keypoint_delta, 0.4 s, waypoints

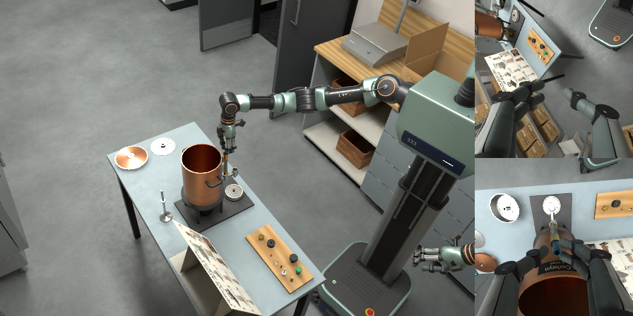R -10 1234 1215, -5 100 -7, 52 -4 -85, 15, tips 0 -17 145, 12 16 146, -12 16 146. L 624 1155 639, -52 82 24, 79 57 -23, 28, tips 0 23 145, 12 -22 147, -12 -22 146. Base. Camera 2363, 2 73 69, 100 -3 0

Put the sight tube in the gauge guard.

R504501496502500495498500503t500499500i500499500m500499500 L500500500503503499496497501t500500500i500500500m500500500 B500500500
